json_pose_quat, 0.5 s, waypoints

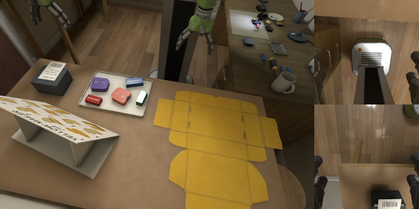R 341 -638 171, 0 0 -100, 0 100 0, 126, tips 18 -74 147, 18 74 147, -18 74 147, -18 -74 147. L 384 60 172, 0 0 -100, 0 -100 0, 126, tips 18 74 147, 18 -74 147, -18 -74 147, -18 74 147. Base. Camera 1051 -41 642, -57 -4 -82, -14 99 6
{"right": {"position": [0.341, -0.638, 0.171], "rotation": [0.001, 0.000, -1.000, -0.001], "gripper": 0.126, "thumb": [0.018, -0.074, 0.147], "index": [0.018, 0.074, 0.147], "middle": [-0.018, 0.074, 0.147], "ring": [-0.018, -0.074, 0.147]}, "left": {"position": [0.384, 0.060, 0.172], "rotation": [0.001, -1.000, 0.000, 0.001], "gripper": 0.126, "thumb": [0.018, 0.074, 0.147], "index": [0.018, -0.074, 0.147], "middle": [-0.018, -0.074, 0.147], "ring": [-0.018, 0.074, 0.147]}, "base": [0.000, 0.000, 0.000]}

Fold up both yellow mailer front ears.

{"right": {"position": [0.357, -0.608, 0.156], "rotation": [0.005, -0.011, -0.999, 0.030], "gripper": 0.118, "thumb": [0.018, -0.065, 0.147], "index": [0.018, 0.065, 0.147], "middle": [-0.018, 0.065, 0.147], "ring": [-0.018, -0.065, 0.147]}, "left": {"position": [0.392, 0.074, 0.175], "rotation": [-0.004, -1.000, -0.030, 0.003], "gripper": 0.118, "thumb": [0.018, 0.065, 0.147], "index": [0.018, -0.065, 0.147], "middle": [-0.018, -0.065, 0.147], "ring": [-0.018, 0.065, 0.147]}}
